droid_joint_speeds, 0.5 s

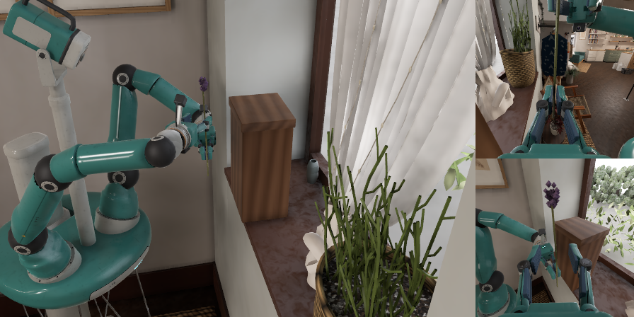R joints -28 34 56 63 80 101, 443 144 431, -26 96 -12, 97 26 1, 50. L joints 27 -12 126 81 70 -125, 424 205 290, 63 -77 -2, -77 -63 -2, 6. Torso joints 582. Camera 1169 -795 1011, -46 73 -51, 84 54 0

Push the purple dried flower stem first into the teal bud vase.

[-0.06, 0.01, 0.03, 0.00, -0.09, -0.01, 0.52, 0.01, 0.00, 0.00, 0.00, 0.01, 0.00, 1.00, 0.000]
